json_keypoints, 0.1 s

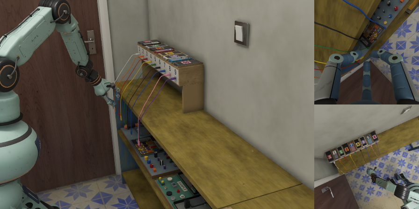R 501 352 789, 55 6 -83, -83 3 -55, 24, tips 0 -20 146, 17 10 147, -17 10 146. Base. Camera 1 -1342 1460, 37 85 -37, 91 -42 -5
{"arm": {"points": [434.3, 344.5, 888.8, 519.2, 351.5, 801.5, 482.5, 352.6, 777.0], "thumb": [0.0, -20.0, 146.4], "index": [17.5, 10.0, 146.5], "middle": [-17.4, 10.3, 146.3]}, "base": [0.0, 0.0, 0.000]}

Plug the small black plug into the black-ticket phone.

{"arm": {"points": [435.2, 347.7, 885.2, 519.6, 348.7, 797.1, 483.0, 356.6, 773.3], "thumb": [0.0, -20.1, 146.4], "index": [17.5, 9.9, 146.6], "middle": [-18.2, 10.2, 146.5]}, "base": [-0.1, 0.0, 0.000]}
